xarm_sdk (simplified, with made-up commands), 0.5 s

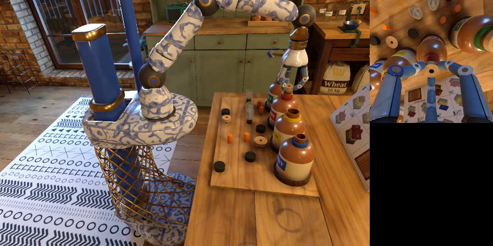R 609 55 203, -1 -2 -100, 82 57 -2, 29, tips 0 -22 146, 20 11 145, -19 11 146. Base. Camera 399 -843 657, -19 79 -58, 98 19 -8
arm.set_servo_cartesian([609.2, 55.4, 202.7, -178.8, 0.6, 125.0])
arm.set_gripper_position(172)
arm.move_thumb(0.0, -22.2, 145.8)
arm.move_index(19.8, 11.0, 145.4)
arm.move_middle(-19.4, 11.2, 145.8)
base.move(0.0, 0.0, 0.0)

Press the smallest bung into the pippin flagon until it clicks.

arm.set_servo_cartesian([609.0, 55.1, 188.6, -178.5, 1.1, 125.0])
arm.set_gripper_position(85)
arm.move_thumb(0.0, -13.5, 142.5)
arm.move_index(7.8, 5.9, 141.2)
arm.move_middle(-6.5, 5.1, 139.8)
base.move(0.2, 0.0, 0.0)
